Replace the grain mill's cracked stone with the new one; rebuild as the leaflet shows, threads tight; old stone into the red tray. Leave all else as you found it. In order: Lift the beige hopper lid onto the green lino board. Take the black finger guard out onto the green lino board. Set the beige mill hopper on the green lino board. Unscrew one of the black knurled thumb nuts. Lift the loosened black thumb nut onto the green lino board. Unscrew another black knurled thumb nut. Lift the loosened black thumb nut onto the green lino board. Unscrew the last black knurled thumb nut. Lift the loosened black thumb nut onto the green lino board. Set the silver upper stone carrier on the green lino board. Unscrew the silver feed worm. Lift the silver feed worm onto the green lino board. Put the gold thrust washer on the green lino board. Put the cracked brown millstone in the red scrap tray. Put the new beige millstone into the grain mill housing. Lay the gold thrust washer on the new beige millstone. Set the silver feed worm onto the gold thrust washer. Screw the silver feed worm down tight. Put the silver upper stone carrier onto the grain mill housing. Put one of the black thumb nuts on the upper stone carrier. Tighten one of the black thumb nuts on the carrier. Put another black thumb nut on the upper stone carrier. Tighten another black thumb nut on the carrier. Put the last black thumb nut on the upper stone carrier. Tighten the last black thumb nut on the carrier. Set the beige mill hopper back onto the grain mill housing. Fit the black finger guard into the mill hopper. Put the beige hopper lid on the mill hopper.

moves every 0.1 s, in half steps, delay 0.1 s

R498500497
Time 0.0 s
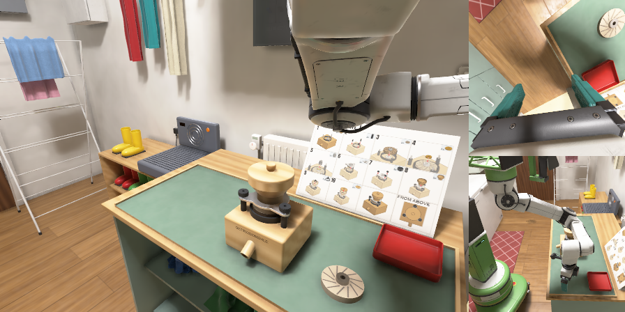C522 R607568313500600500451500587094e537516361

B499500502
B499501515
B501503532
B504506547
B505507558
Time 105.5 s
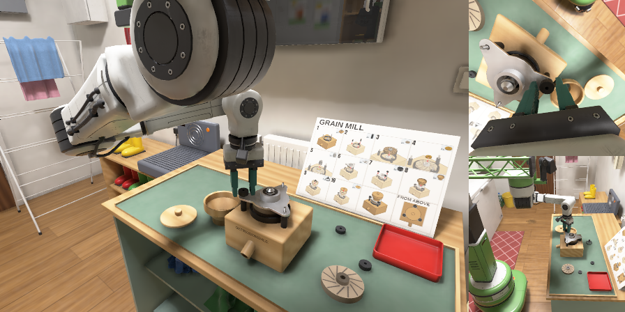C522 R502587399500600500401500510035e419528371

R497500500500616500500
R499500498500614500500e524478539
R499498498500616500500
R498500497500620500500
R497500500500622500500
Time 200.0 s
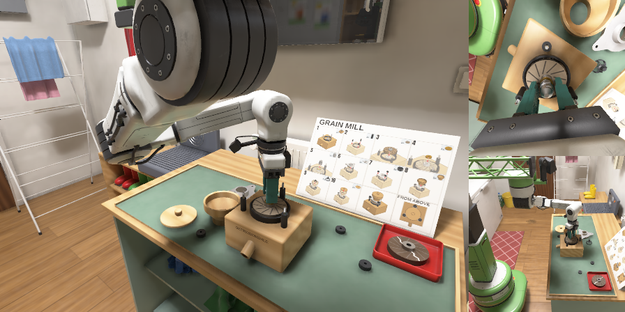C522 R520589397500600500474500597034e436543377

R498502497500378500500
R498502497500378500500e546558485
R499500498500378500500
R499500498500378500500
R499500496500378500500e545536494
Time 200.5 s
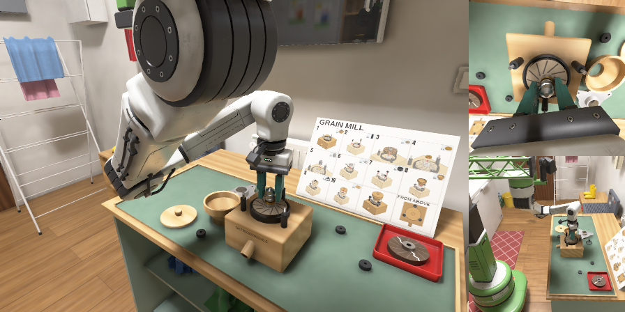C522 R519589397500600500402500519034e443559368

R498500497500378500500e527508510
R497500500500378500500e519496518
R499502498500382500500e519498518
R499500498500398500500e520498520
R498500497500420500482e519498518
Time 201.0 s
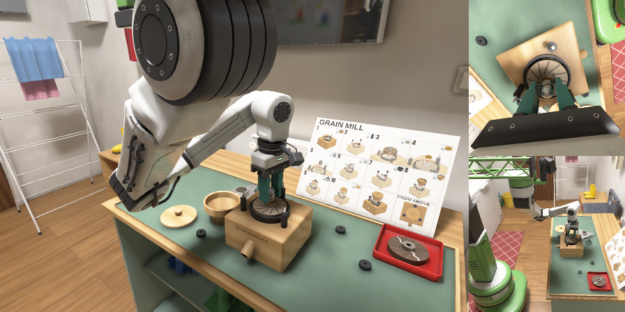C522 R520589397500600500435500424034e444560367

R498500497500454500500
R499500498502482499500
R499500498
hold
hold
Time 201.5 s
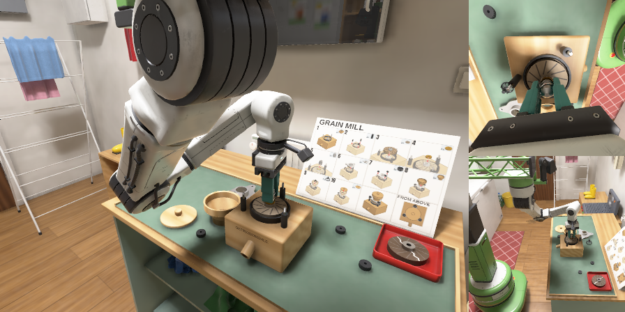C522 R519589397500600501453500412025e445561366

hold
hold
R499500498500506500500e513488528
R499500498500532500500e493452550
R499500498500562500500e478418571
R499500498500590500500e484416572
